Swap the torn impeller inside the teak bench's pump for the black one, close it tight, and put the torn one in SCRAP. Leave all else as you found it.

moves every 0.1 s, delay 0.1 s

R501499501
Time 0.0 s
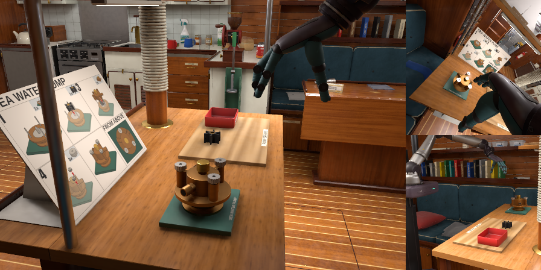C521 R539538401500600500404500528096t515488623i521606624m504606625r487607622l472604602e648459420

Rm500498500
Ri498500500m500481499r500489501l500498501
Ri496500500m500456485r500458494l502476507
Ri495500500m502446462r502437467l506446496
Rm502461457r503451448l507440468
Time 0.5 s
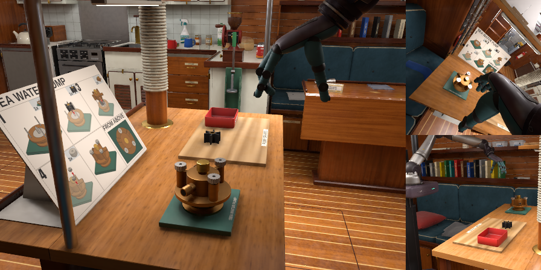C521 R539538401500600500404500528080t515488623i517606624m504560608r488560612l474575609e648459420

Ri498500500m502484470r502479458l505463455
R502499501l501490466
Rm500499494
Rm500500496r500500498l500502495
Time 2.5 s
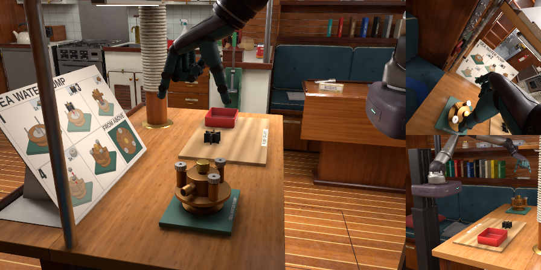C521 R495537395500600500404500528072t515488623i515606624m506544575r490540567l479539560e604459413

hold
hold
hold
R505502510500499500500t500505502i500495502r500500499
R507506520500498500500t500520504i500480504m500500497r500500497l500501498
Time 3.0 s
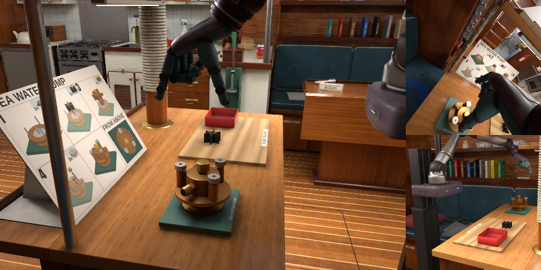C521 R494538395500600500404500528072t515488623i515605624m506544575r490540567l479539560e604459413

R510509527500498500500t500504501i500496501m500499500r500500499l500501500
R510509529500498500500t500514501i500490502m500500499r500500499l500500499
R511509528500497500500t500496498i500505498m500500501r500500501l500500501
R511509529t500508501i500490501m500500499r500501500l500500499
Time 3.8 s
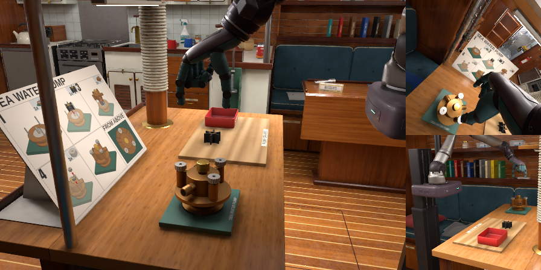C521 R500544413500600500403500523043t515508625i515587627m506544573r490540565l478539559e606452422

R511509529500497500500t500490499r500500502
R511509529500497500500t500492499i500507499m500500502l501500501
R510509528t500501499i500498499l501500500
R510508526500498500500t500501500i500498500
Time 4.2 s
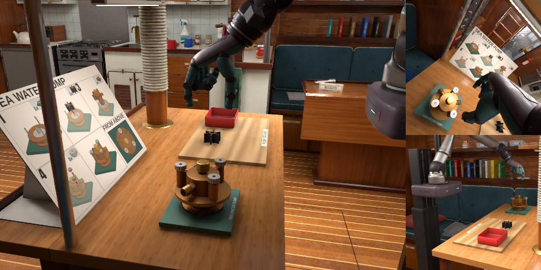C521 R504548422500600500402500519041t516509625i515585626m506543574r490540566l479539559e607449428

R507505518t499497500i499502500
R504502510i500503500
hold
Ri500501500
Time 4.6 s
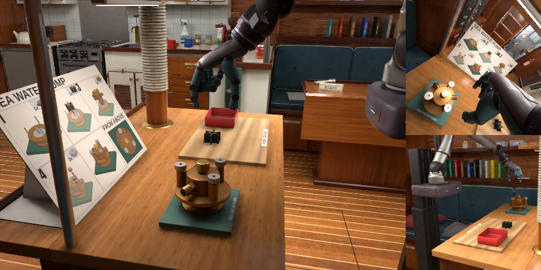C521 R506550428500600500402500518043t515507624i515586626m506543574r490540566l479539559e607448430

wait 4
R502499501
R503499502
hold
hold
hold
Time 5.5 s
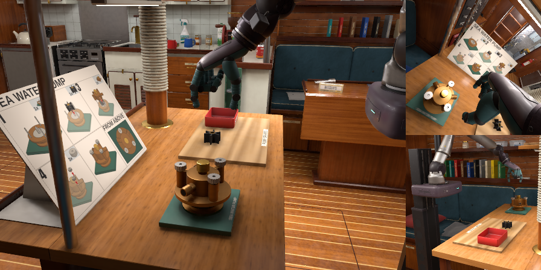C521 R506550428500600500402500518043t515507624i515587626m506543574r490540566l479539559e607447431

hold
R501498501
Re502502501
hold
Re504506503
Re505508504
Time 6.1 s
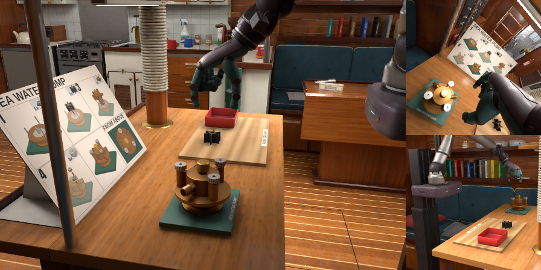C521 R506549428500600500402500518043t515507624i515587626m506543574r490540566l479539559e607448431

Re507511505
Re508512506
Re508514506
Re509515507
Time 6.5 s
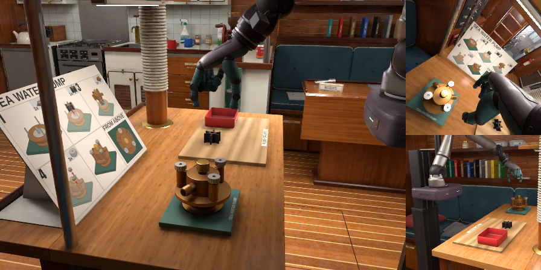C521 R506549428500600500402500518043t515507624i515587626m506543574r490540566l479539559e610452433

Re509517508
R501498500e509518508
Re509519508
Re509520508
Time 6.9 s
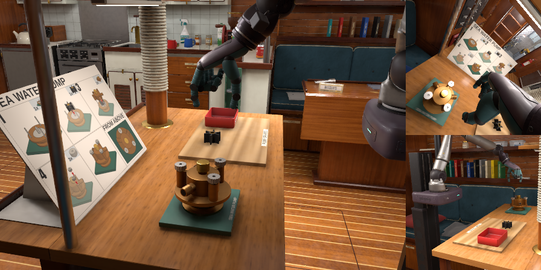C521 R506549428500600500402500518043t515507624i515587626m506543574r490540566l479539559e613458436

Re509521509
Re508522509
Re508522509
Re507522508
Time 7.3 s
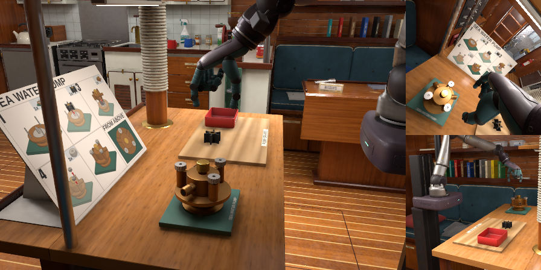C521 R506549428500600500402500518043t515507624i515587626m506543574r490540566l479539559e616466439

Re507522507
Re506522507
Re506523506
Re505523506
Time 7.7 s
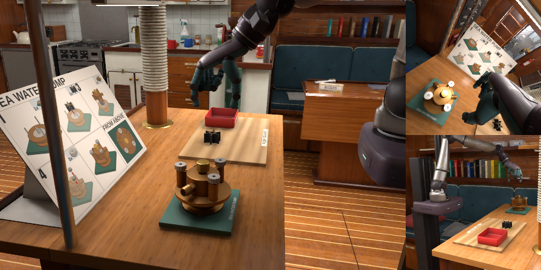C521 R506549428500600500402500518043t515507624i515587626m506543574r490540566l479539559e618473441

Re505523506
Re504523506
R501500501e504524505
Re504525504
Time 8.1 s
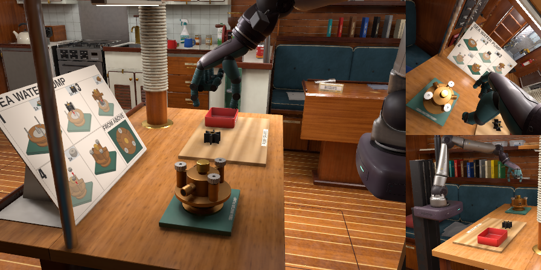C521 R506549428500600500402500518043t515507624i515587626m506543574r490540566l479539559e620481444

Re503522503
Re502518503
Re501514502
R501500501
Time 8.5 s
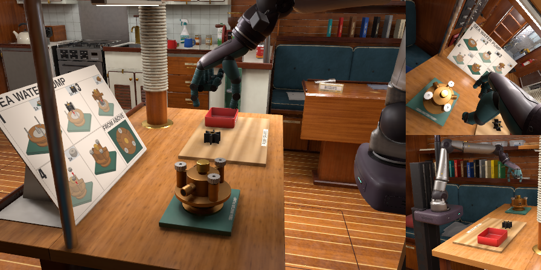C521 R506549428500600500402500518043t515507624i515587626m506543574r490540566l479539559e620488445

Re501508500
hold
hold
hold
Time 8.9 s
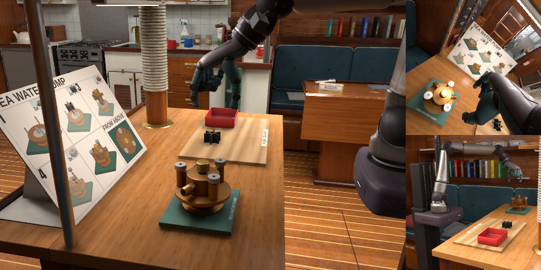C521 R506549428500600500402500518043t515507624i515587626m506543574r490540566l479539559e620490445

hold
R505514497
R508526493500504500500t500503500i500497500
R509530491500516500500t501514499i501486499m500500499r500500499l500500499
R507523493499530500500t500504500i500497500m500500501r499500500l500500501
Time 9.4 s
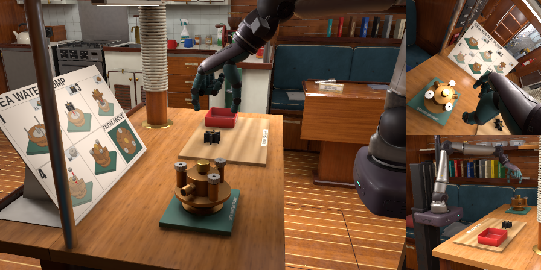C521 R507555427500600500402500520040t515509624i515585626m506543574r490540566l479539559e621490443

R506517495500540500500t500508499i500492499m501500500r500500499l500499500
R505515497500545500500t500498500i499500500m500500501r500500501l500500501e490521451
R505515497500546500500t501506499i501491499m500500499r500500499l500500499e486526448
R504515497500546501500t500499500i500501500m499500500r500500501l500501500
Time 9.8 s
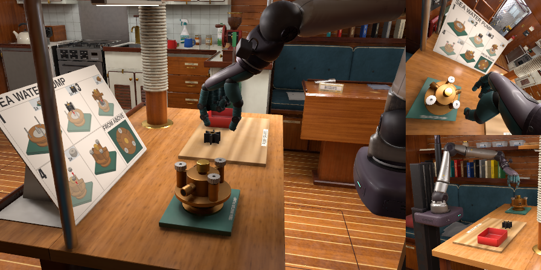C521 R509562425500600499426501567028t515516624i515575625m506543574r490540566l479539560e617496428

R504515497500545500500t501510499i501491499m500500499r500500499l500500499
R504515497500545500500t500503501i500500501m500500501r500500501l501500500
R503515498500545499500t501516498i501484497m500500499r500500499l501500499
R503515499500544499500t499501501i499500501m500500501r500500501l500500501
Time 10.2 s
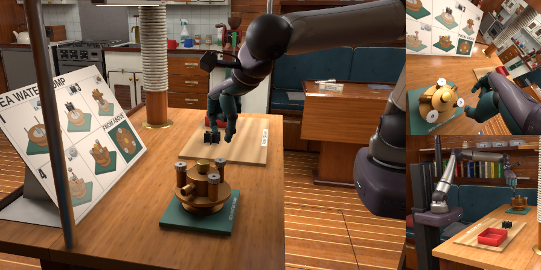C521 R510566423499600499464500593020t516523624i516571625m506543574r490540566l479539559e608507414

R502516499500539499500t500512497i501487497m500500499r500500499l500500499
R502515500500531499500t499495501i499506501m500500501r500500501l500500501
R501511500500519500500
R501505501
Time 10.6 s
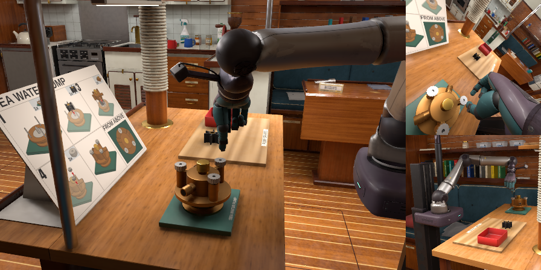C521 R510572423500600500508500600011t515528623i516565624m506543574r490540566l479539559e598516409

hold
hold
hold
hold
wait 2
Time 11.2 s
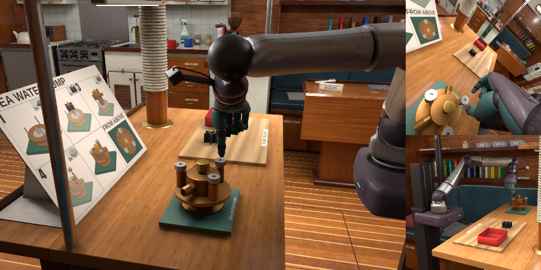C521 R510573423500600500512500599018t515524624i515570625m506543574r490540566l479539560e598517409

hold
R501508501
R500517502
R500523501
R500521501
R502513501
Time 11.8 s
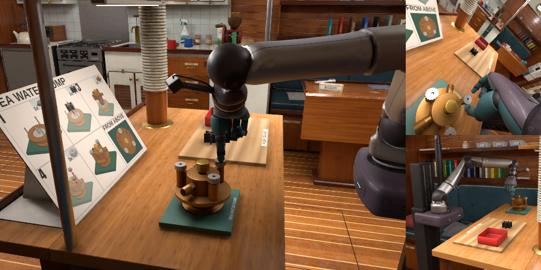C521 R510579423500600500512500599018t515524624i515570625m506543574r490540566l479539560e597518408

R502506501500500500500
hold
hold
hold
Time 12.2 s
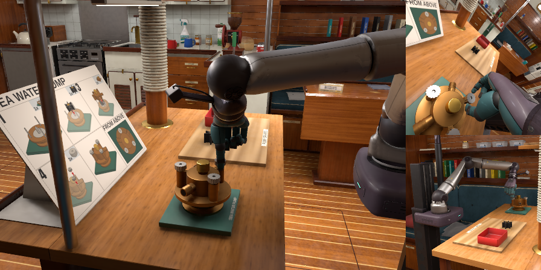C521 R510581423500600500512500599018t515524624i515570625m506543574r490540566l479539560e597519407

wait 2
Rt500512500i500489500
R501499501
Rt500508500
R500499501t501503498i501497498m500500499r500500499l500500499
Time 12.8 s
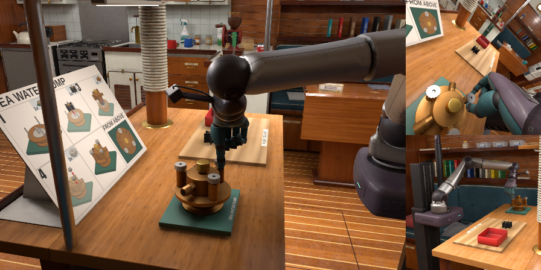C521 R510581423500600500512500599010t514529625i515565626m506543574r490540566l479539560e597519407

Rt502509496i502491496m500500497r500500497l500500497
Rt502515495i502487495l501500497
Rm500500497r500500497
Rt502515496i502486496m500500497r500500497l501501497
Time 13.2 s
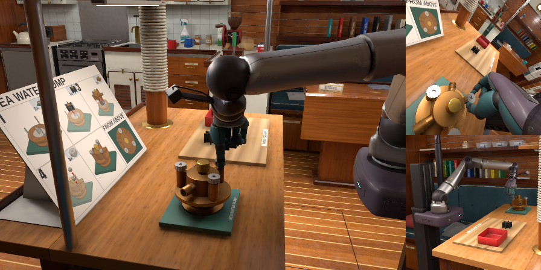C521 R510581423500600500512500599009t514530624i515564625m506543571r490540563l479539557e597519407

R501498501500487500500m500500497r500500497
R501498501500465500500m500500497r500500497l500500498
R501498502499443500500t503515496m500500497r500500497l500500498
R501498502499432501500t502510498i502491498m500500497l500500498
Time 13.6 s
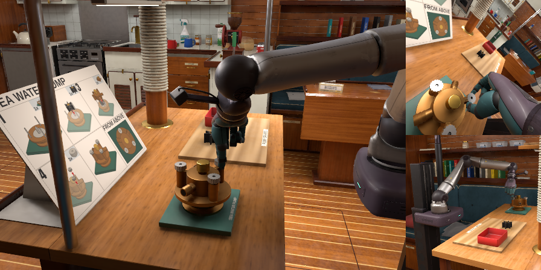C521 R510581423501600500480501598009t516530624i515564625m506544567r490540560l479540554e604512410

R501499501500428501500t501512497i502490497m500500497r500501498l500501498
R501499501500427501500t500514496i502488497m500500497r500501498
R501499500500431501500t500516495i502487496m500501498l500501499
R501499500499439501500r500501499l500501499
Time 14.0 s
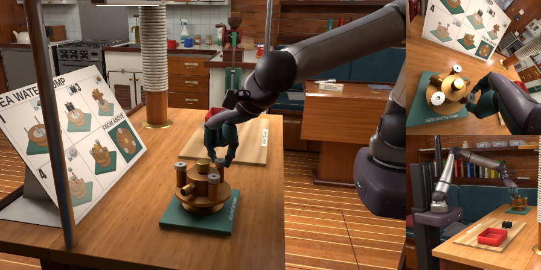C521 R510581423502600500413502549009t516531624i516564625m506544564r490541557l478541552e616496429

R501500500499445501500t499514495m500501499
R501499500499451501500r499501499
R501499500499454501500
R501499500499457501500
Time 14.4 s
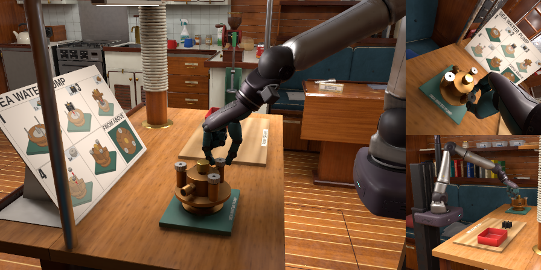C521 R510581423501600500401501490009t515531624i516565625m506545563r490542556l478542551e615491447

R501499501499458501500t501513496i502485495r500502499
R501499501499456501500
R501499501499454501500e476505521
R501499500499450500500
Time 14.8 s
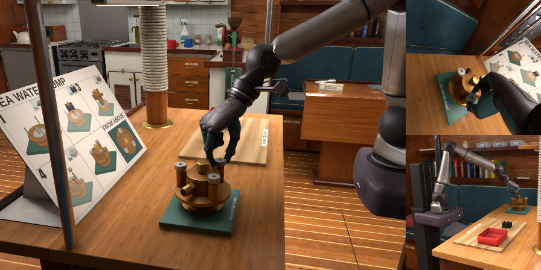C521 R510581423500600500418501442009t515531624i515564625m506545563r490543556l478542551e608491457

R501499500500442500500
R501499500500435500500t500511497i502488496
R501499500499429500500t501509498i502489497
R502499500499428500500t500508498i501491498
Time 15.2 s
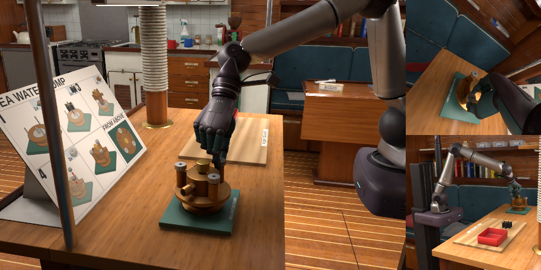C521 R509581423500600501489501401010t515530624i515563625m506545563r490543556l478542551e593497463

R502499500499427500500t501511497i502490497
R502499501499433500500t500509498i501493498
R502499501500452499500t500503499i500498499
R502499501500479499500t500499500i500502500
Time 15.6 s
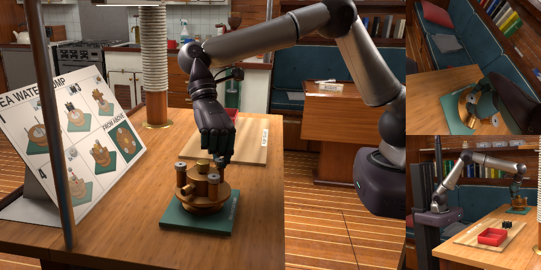C521 R509581423500600499553500415010t515529624i515564625m506545563r490543556l478542551e576509464

R502499501501516499500t500497500i500503500e511491498
R501499501501546500500t499496500i500504500
R501498501501565500500i500502500
R501497502500572500500t500498500i500501500m500500501r500499501l500500501
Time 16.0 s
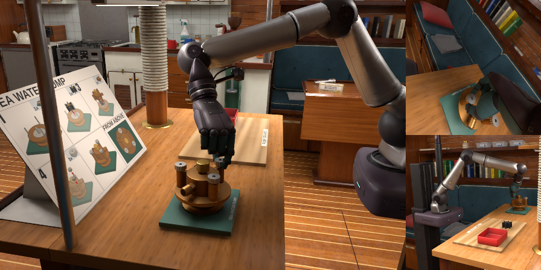C521 R510581423500600500520500402016t515525624i515568625m506545563r490543556l478542551e583503464

R501496502500574500500m500499503r500498502l500499502
R501496503500572501500i500501500m500499507r500499504l501498503
R501496502500565501500i500502500m500499507r500497504l501497504
R501497502500557502500m500500503r500499506
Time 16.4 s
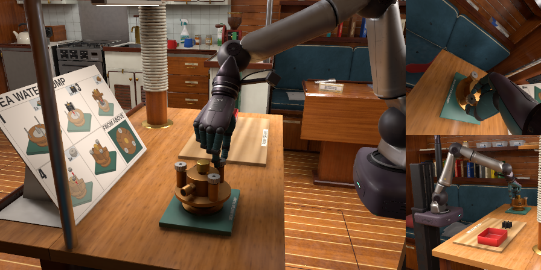C521 R510580423502600500441501420017t515524624i515569625m507543569r490541560l478539554e603493460

R501498502500551502500i500501501m500500502l501499503
R501499501500547501500m500500502r500501503
R501499501500544501500r500500502l500500502
R501498500500543501500m500500502r500500502
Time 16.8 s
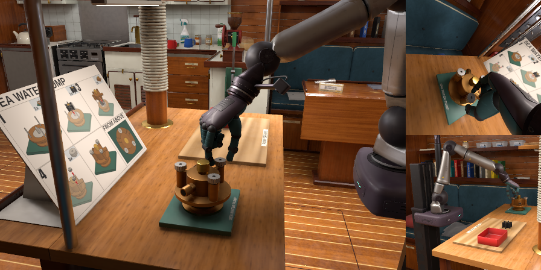C521 R510580423502600499406501465018t515524624i515570626m507543571r490541564l479538558e612491454

R501498501501543501500m500500502l500500501e516503464
R501498501501545501500m500500502r500500501l500501501
R501498501501546501500
R500497501501552501500
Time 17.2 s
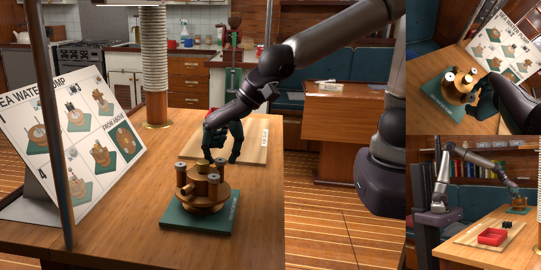C521 R510580423502600499401502516018t515524624i515570626m507543574r490540566l478539559e616492441

R500497501501560501500
R500498500502568501500
R501499500502572501500
R501501500502573500500
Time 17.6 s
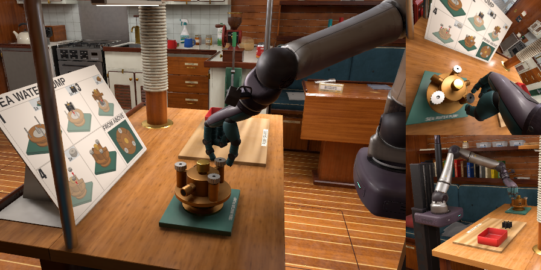C521 R510580423501600499439501579018t515524624i515570626m507543574r490540566l478539559e612501421

R501502500501573500500
R501502500501561500500t500512500i501487500
R501501500501540500500
R501500501500506500500t500503500i500495499
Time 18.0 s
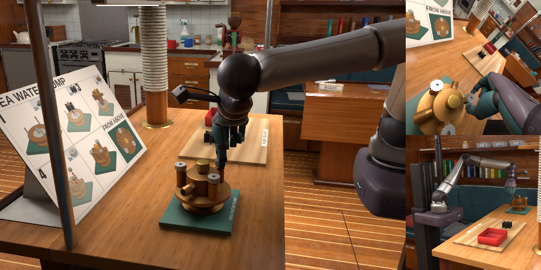C521 R510581423500600500507500600009t514529625i516564627m507543574r490540566l478539559e598516410

R501499501500471500500t502507497i501492496m500500499r500500499l501500499
R502499501500445500500t503513495i502487494m500500497r500500497l501500497
R502498501500432500500t502516495i502486495
R501498501500428500500t501516495i502485495m500500497r500500497l501500497
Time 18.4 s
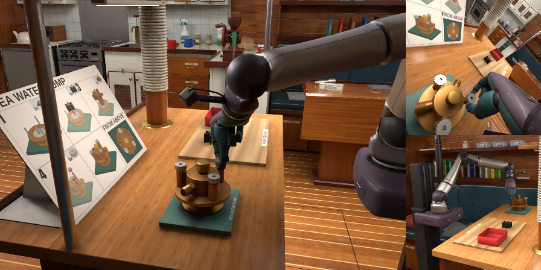C521 R510581423501600499461501592009t516530624i516563625m507543571r490540563l479539557e608506416

R501499501500427501500m500500497r500500497
R501499501500431502500m500500497l500500498
R501498500500439502500t500515496m500500497r500500497l500500498
R501499500500446501500
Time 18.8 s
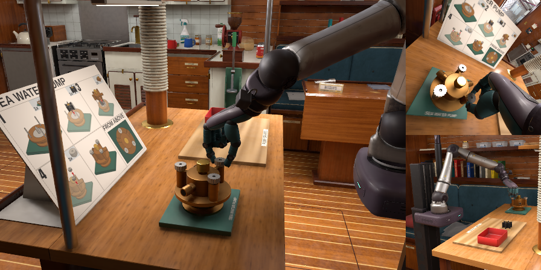C521 R510581423501600500406501534008t516530624i515564625m507543568r490540560l479539554e616494436

R501499500499451501500t499514496m500500497r500501497l500501498
R501498501499454501500
R501498501499457501500m500500497
R501499501500458501500t501514496m500501498r499501498l500501499
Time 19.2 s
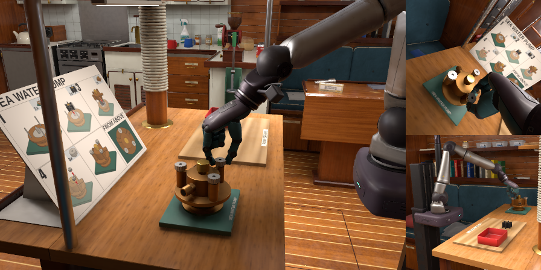C521 R510581423501600500402501479008t514531624i515564625m507544565r490541558l479540552e613491451

R501499501499457501500
R501498501499455500500e477504522
R501498501499452500500m500501499r500502499l500501499
R501499500499445500500
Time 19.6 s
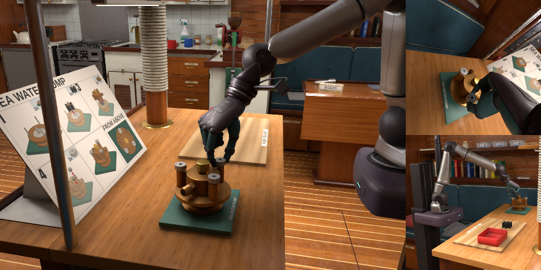C521 R510581423500600501426501433009t514531624i515564625m507545563r490542556l478541551e607492459

R501499500498437500500
R501499500498430499500
R501499500499428499500
R501499500499427500500
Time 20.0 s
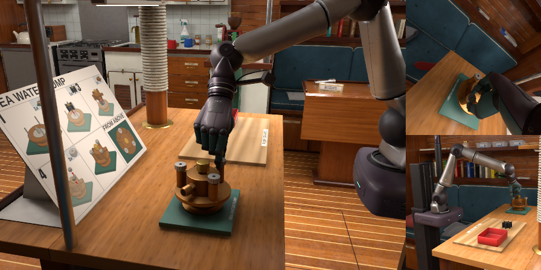C521 R510581423500600501506501400010t514530624i515563625m507545562r490543556l478542550e589499465

R501499501499430500500t502512497i502488497e443542495
R501499501499448499500t501505499i501496499
R502499501500470499500t500499500i500501500
R502499501501488500500t499497500i500503500
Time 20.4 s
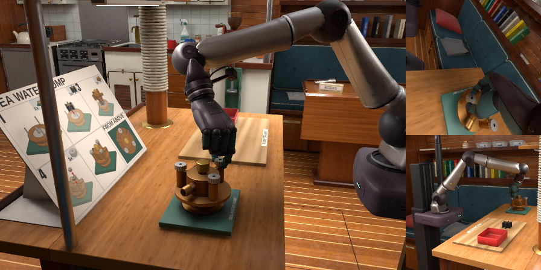C521 R509581423500600499558499418011t515529624i515564625m507545562r490543556l478542550e574511464

Rt499496500i500505500
R501500501500499500500
Rt500498500i500502500m500499502r500499502l500499501
Ri500501500m500498507r500498504l500499503
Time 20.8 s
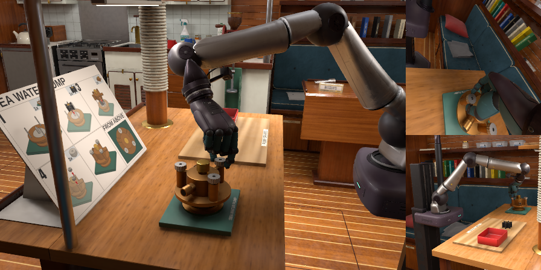C521 R510581423500600499561499420017t514525624i515569625m507544564r490543557l478541551e573511464

R501499500500503500500t501499500m500498507r500497505l501498506
R501499500500522500500m499499507r500499506l501499504
R501499500500545500500m499500505l501498503
R502497502500563500500m500500502r500501503l501499503
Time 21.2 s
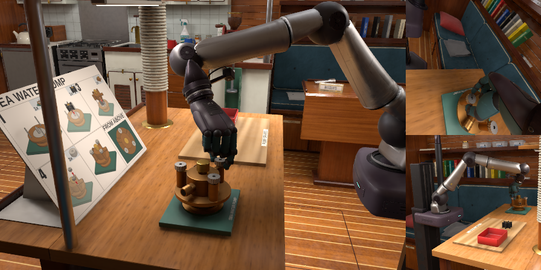C521 R509581423500600500542500409017t515524624i515570625m506543572r490541563l479540556e578508465

R502496502500571500500m500501502r500500502
R501495502500573500500r500500502l500500502
R501495502500573501500
R501496502500566501500m500500501r500499501l500500501
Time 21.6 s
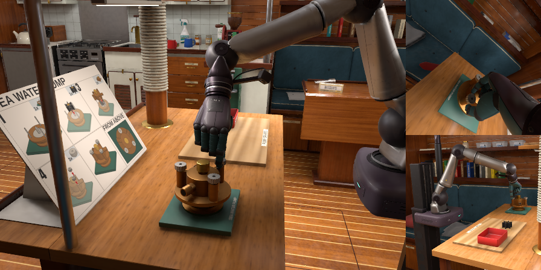C521 R510580423501600500460501408018t515524624i515570625m506544573r490541565l479539559e597495464

R502497502500558501500
R501498501500552501500
R501499500500547501500
R501498500500544501500
